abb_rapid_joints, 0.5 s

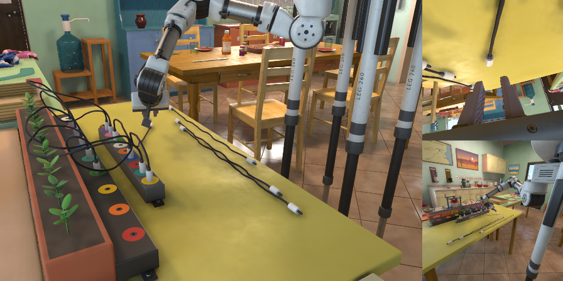R joints 44 107 -125 98 82 -99 -24, 704 -206 70, -22 -74 -64, 96 -28 0, 23. Torso joints 672. Base. Camera 1079 862 434, -46 -80 -38, -87 49 1
MoveAbsJ [43.9,106.6,-125.0,97.6,82.1,-99.5,-24.5], vmax, fine, tool0;
g_MoveTo 23.4;
Set_torso [672.2];
Set_base [0.0,0.0,0.0];

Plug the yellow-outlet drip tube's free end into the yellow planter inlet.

MoveAbsJ [44.4,100.2,-127.1,87.5,84.8,-100.6,-20.7], vmax, fine, tool0;
